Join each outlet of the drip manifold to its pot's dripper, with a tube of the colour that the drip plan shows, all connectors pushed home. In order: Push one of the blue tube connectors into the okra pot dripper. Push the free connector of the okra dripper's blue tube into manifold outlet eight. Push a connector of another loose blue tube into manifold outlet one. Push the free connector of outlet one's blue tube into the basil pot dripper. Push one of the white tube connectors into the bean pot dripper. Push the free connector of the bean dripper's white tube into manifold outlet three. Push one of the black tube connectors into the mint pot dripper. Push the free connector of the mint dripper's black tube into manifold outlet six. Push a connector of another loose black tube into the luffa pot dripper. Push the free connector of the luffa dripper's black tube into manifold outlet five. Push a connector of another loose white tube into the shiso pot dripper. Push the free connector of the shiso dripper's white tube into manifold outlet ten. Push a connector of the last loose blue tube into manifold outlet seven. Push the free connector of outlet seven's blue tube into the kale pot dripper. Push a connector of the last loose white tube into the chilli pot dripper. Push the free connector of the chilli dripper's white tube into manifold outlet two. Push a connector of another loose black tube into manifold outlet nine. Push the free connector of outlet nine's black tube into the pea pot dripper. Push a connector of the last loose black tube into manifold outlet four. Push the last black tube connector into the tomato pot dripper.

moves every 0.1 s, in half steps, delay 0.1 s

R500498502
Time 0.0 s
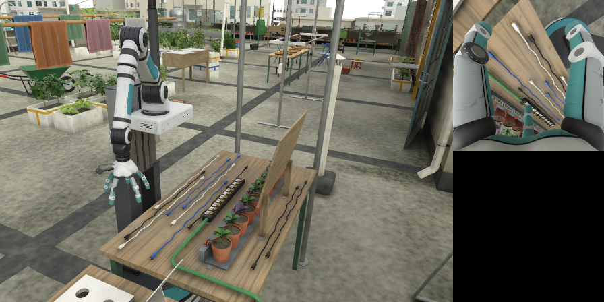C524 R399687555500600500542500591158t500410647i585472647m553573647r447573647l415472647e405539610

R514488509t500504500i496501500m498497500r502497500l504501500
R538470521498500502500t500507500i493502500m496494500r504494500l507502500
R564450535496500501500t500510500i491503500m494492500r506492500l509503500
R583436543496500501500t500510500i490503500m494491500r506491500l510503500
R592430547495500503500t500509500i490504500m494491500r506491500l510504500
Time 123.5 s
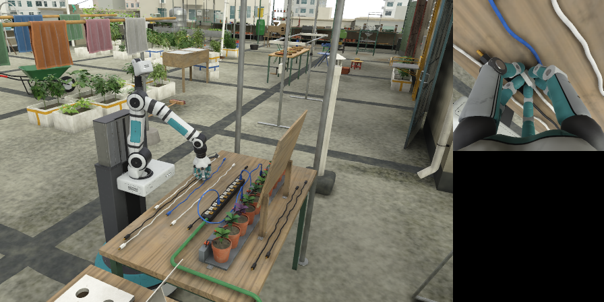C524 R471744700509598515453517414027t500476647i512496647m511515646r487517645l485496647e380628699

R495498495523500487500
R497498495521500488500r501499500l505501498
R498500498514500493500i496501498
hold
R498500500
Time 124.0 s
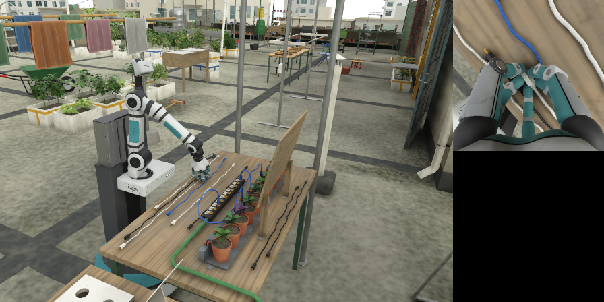C524 R471744700517593532455536418026t500477646i513496647m511515646r487517645l485496647e378628699

hold
Rt500507496i489504493m493492495r506492496l513504492
Rt500520488i472509478m483478481r516478483l530510477
Rt500532477i459513458m474466463r525467465l543514457
Rt500530476i457514450m473465455r527465457l544515449
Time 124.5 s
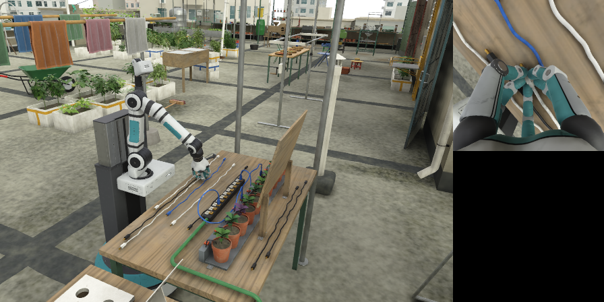C524 R471744700517593532455537418014t500487641i510496645m510511644r489512643l488495645e378628699

Rt500524480
Rt500521483m474467457r526468459
R498502498l543516449
R498488498
R498472498
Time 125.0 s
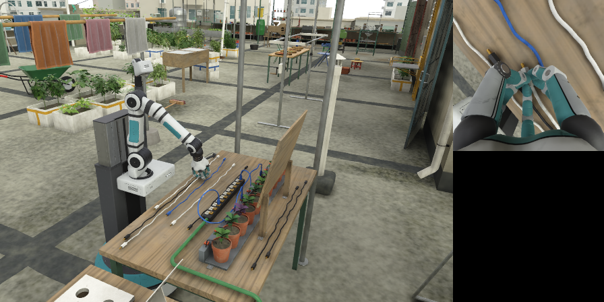C524 R471742700518593533455537419007t500493637i509497644m510509643r490510642l490495645e377628700

R498450500
R498442500
R498462500
hold
hold
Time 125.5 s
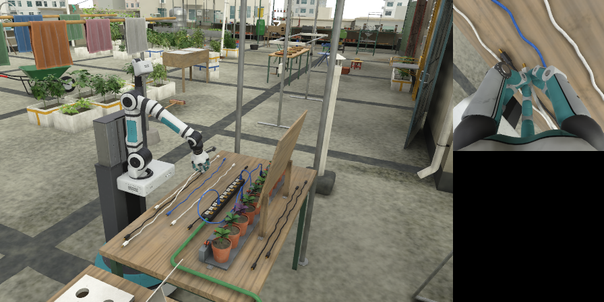C524 R471732700517593532455537418007t500493637i509497644m510509643r489509642l490495645e372628701

R498500498
hold
hold
hold
hold
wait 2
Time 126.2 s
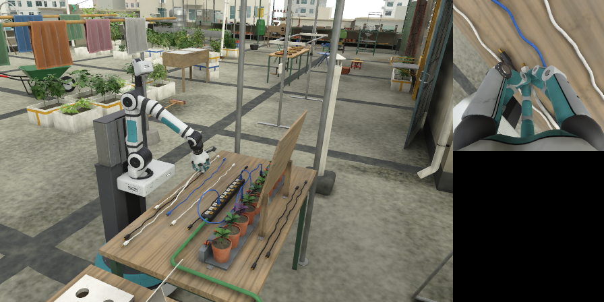C524 R471733700517593532455537418005t500494638i509497644m509507642r489508642l490495645e372628701

hold
hold
hold
hold
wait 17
R503472495497496497500
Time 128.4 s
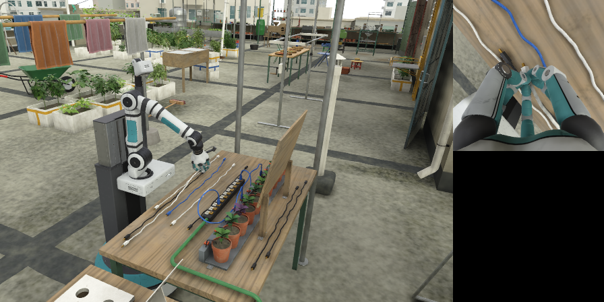C524 R471733700517593532455537418005t500494638i509496644m510506642r490507642l490495645e372628701

R508440490493488496500
R516416483484474497500
R526408473475462494500t500519484m473471459r526471461l543516449
R537406463471458492500
R544412457469456491500
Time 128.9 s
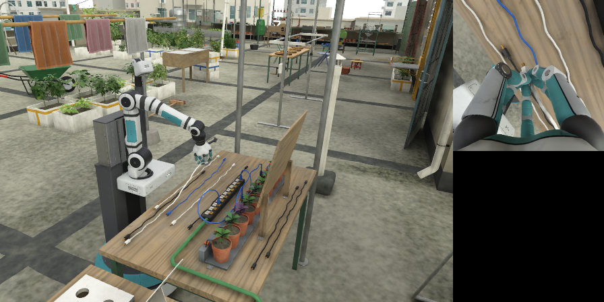C524 R475717696516596524472528408005t500494637i509496644m510506642r490507642l490495645e369628701

R550422450469456491500
R556432443471456492500i457514450
R563442438471456492500
R566450435470456489500
R569460431470458489500m473470459
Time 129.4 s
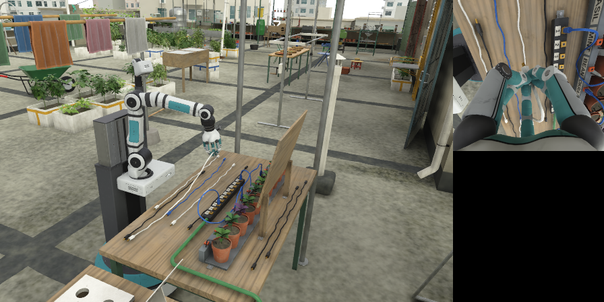C524 R489697681518598504514501401004t500494638i509497644m510506642r489507642l490495645e378628699

R569468427470458489500
R572480426469456491500
R572488426469456491500r526471460
R572498426470456489500
R572506426470456489500
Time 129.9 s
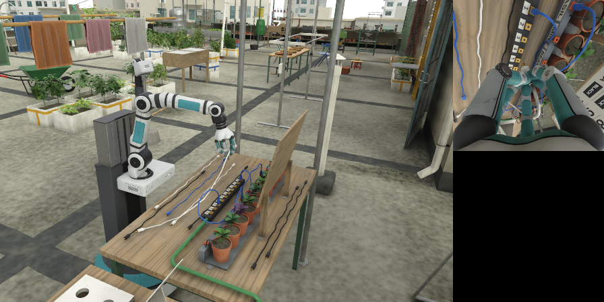C524 R510689662528595486551473419004t500494638i509497645m510506642r490507642l490495645e393630696

R571518428470456489500
R571532432470458489500
R560552442474462490500
R549570454477468491500
R531578472487480493500
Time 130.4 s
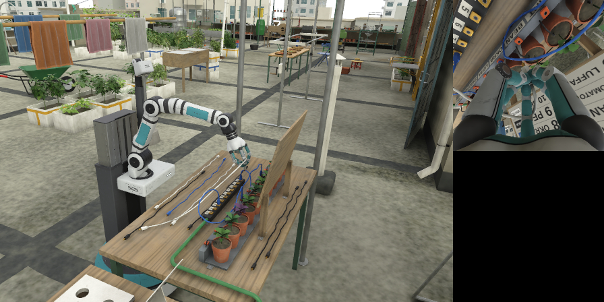C524 R531698642545586476575449458004t500494638i509497645m510506642r489507642l490495645e408634689

R513576489
R503564497498500498500
R500550498
R500528500
hold
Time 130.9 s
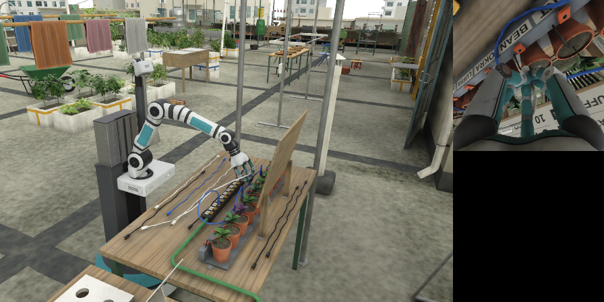C524 R535716639548584475576446464004t500494638i509497645m510506642r489507642l490495645e412636687

hold
R496498499
hold
hold
hold
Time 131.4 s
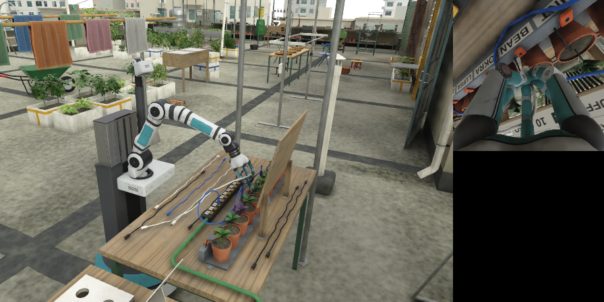C524 R535716639548584475576445464004t500494638i509497645m510506642r489507642l490495645e412636687

R496498499
hold
hold
hold
R498508502502498498500
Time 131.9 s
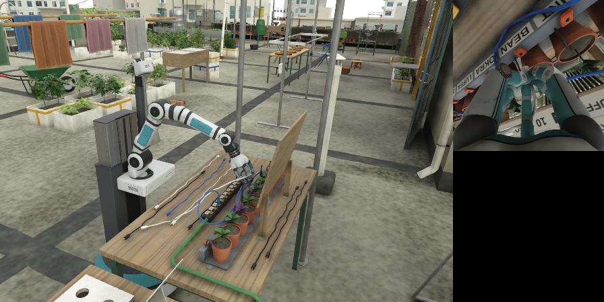C524 R535716639548584475576445464004t500494638i509497645m510506642r490507642l490495645e412636687

R497518503505496495500
R496522501
R496516501
R498514502
R498514500
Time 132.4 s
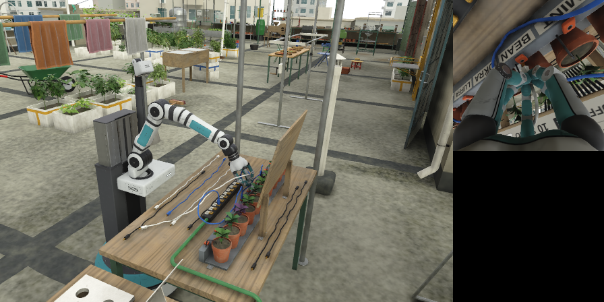C524 R535721640551583478575445464004t500494638i509496645m510506642r490507642l490495645e412636687

R498516498
R500516498
R500516498
Rt500519483
hold
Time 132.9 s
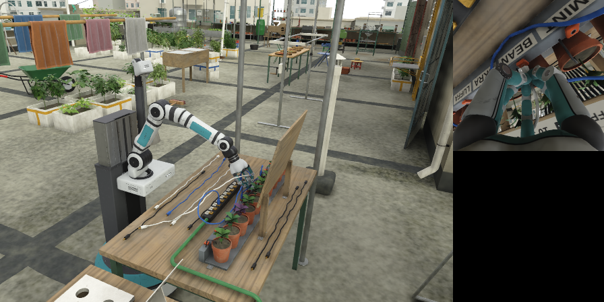C524 R535723640551583478575444464004t500494638i509497645m510506642r489507642l490496645e413637686

hold
R501518496
R503524497
R503530497
R505538497
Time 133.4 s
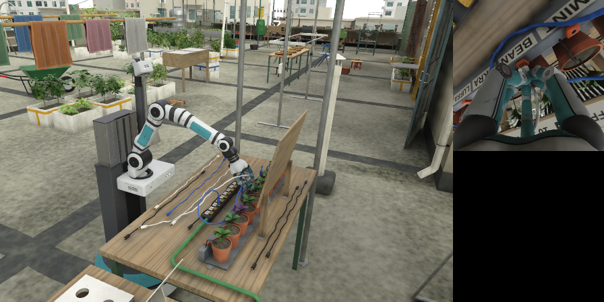C524 R535723640551583477575444464004t500494637i509497645m510506642r489507642l490496645e413637686

R505544495t500518485i458514451m473471460r526471461l543516450
R505550495t500516487i459513456m474472464r525473465l541515455
R505550495t500513491i462512463m476475470r523475471l539514462
Rt500509493i465511468m478477475r521478476l535513467
Rt500506496i469509474m481481480r518482481l532511473
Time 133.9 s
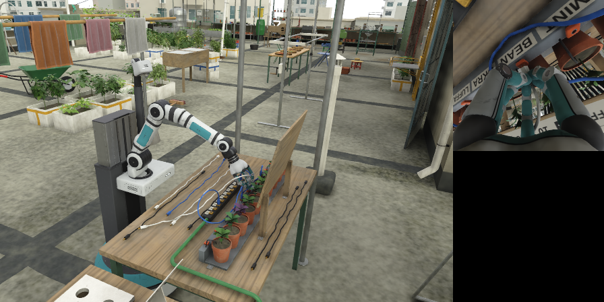C524 R535723640553582477574443465004t500495637i509498645m510507642r489508642l490496645e414637686

Rt500503499i473508480m484484485r515485486l528510479
R505550495t500500501i478506485m486488490r512489490l523508484
R507552495t500496503i483505489m490492494r509493494l518506489
R508554493t500493505i488503494m493497498r506497498l513505493
R508554493t500490506i494502497m496501501r503502501l507503497
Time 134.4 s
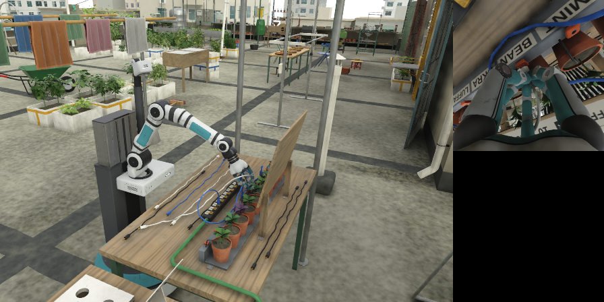C524 R535724640553582477574442465006t500493638i510497645m510508642r489509642l490496646e414637686

R508556493
hold
hold
Rt500499500i492502496l508502496
Rt500501499i489502495m493494496r502497500l509502495
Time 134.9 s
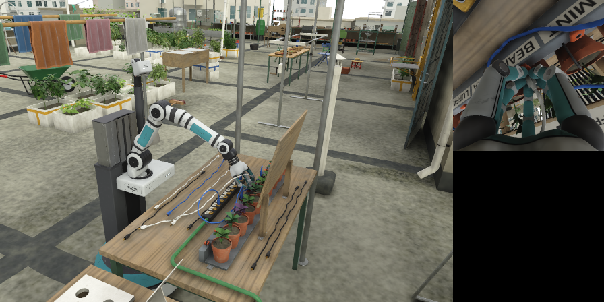C524 R535726640552582477574443465016t500484644i513497646m512512646r491512642l489497645e415638686

Rt500502499i488503494m492493495r502496500l510503495
Rt500503499i486503493m491493494r503495499l512503494
Rt500503499i485503493m491492494r504494499l513503494
Rt500503499i484504492m490491493r505494498l514504493
Rt500503498i483504491m489490492r505493497l515504492
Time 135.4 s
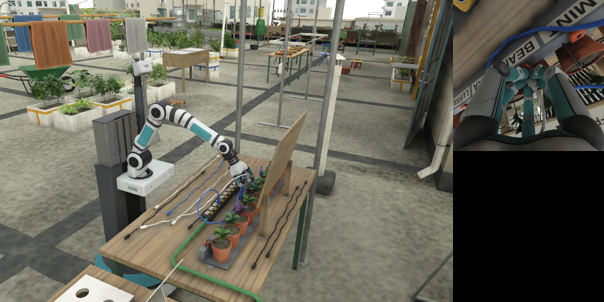C524 R535726640552582476574443465014t500486643i513497646m512512646r491512642l489497645e415638686

R505532495t500504498i482505490m489489492r506492496l516505491
R496518499t500504498i481505489m488488491r507491495l517505490
R491508502
R491506502t500499500i489502493m492493494r504495498l508501494
Rt500492503i502497498m498501498r499502501l496497499
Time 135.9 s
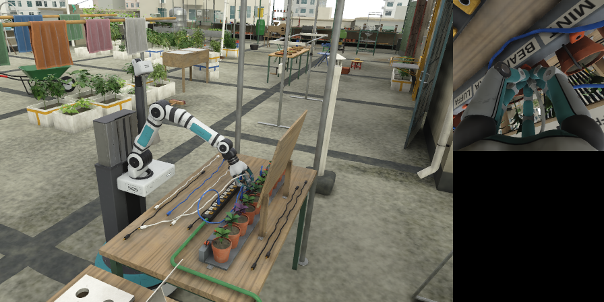C524 R535726640551583477575444464013t500489642i512498646m512512646r490512643l489498646e413637686

Rt500489505i509495500m501506501r497506503l490495501
Ri510495501m502506501r497507503l489495501
Ri509496502m502506501r496507504l491496502
R498502498i504499501r496507504l496499501
R498494498m500501500r495507504
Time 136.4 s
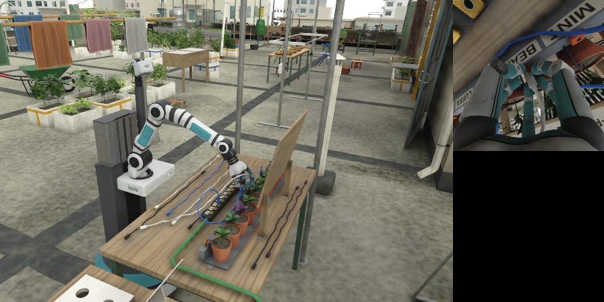C524 R534726640551583477575444464026t500478647i521493646m513518646r490515644l479493646e413637687

R500486498
R500476498m500499500r494507504
R498470498m500499500r495508504
Rr495508504
R499490496r495508503
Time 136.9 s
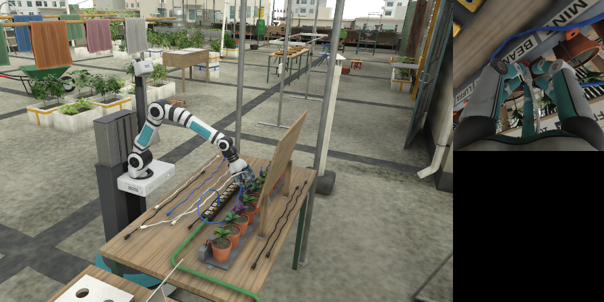C524 R534722640551583478575445464028t500478647i522493647m513519646r487517646l478493647e412636687

Rt500501500i499500500r497504502l501500500
Rt500505500i496501500m498497500r501498501l504501500
Rt500506500i495501500m497496500r503496500l505501500
Rt500506500r503496500l505502500
Rt500506500i495502500m497496500r503496500l505502500
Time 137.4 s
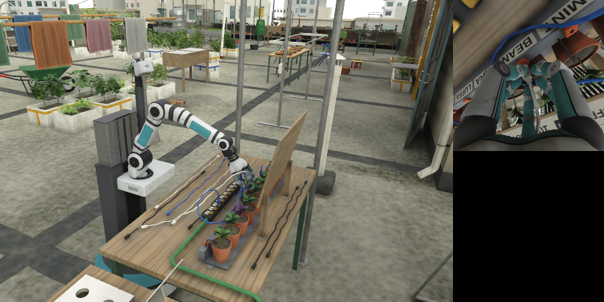C524 R534722640551583478575445464019t500483647i518494647m511515647r490514647l482494647e412636687

Rt500506500i495502500m497496500r503496500l505502500
Rt500506500i495502500m497496500r503496500l506502500
Rt500502500i495502500m497496500r500499500l506502500
Rt500500499i494502499m497496499l506502499
Ri494502499m500499499l502500499
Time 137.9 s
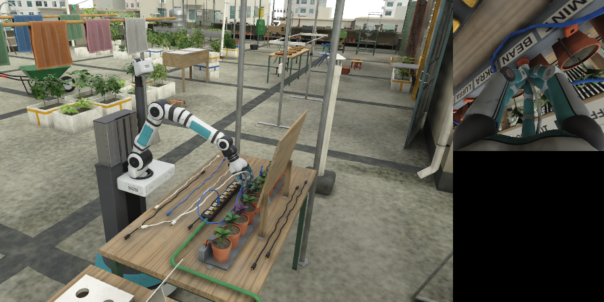C524 R534722640551583478575445464012t500488648i512496647m509512648r491512648l488496648e412636687

Rt500505498i495501498m497496498r503495498l506502497
Rt500521488i475508481m484478481r516477481l527509480
Rt500533474i460513459m474465460r526464460l542513458
Rt500534471i458513454m473464455r527463455l544514453
Rt500534469i457513450m472463451r528463451l545513449
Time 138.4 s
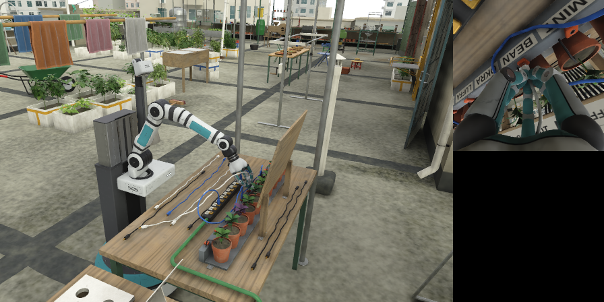C524 R534722640550583478575445464004t500493644i509498646m509507645r491507646l490498646e412636687

R500504500r529465451l545513448
R500512498i457513449m471466451
R500522498t500533469i456513447m470465448r530465448l545513445
R500530498l545512445
R503536497
